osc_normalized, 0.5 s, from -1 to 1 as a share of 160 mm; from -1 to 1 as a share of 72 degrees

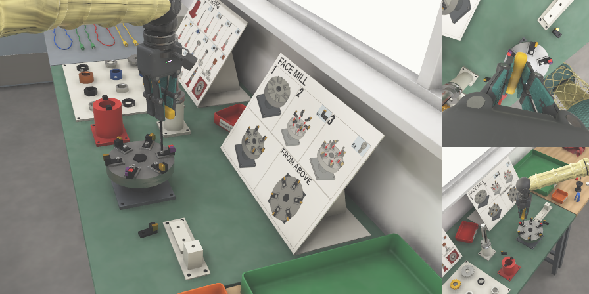R 828 -32 209, 0 -1 -100, -92 -38 0, 17. Camera 570 -916 700, 35 76 -54, 92 -39 5

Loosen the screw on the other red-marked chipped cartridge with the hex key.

[0.007, 0.002, 0.001, 0.004, 0.003, 0.816, 1.00]
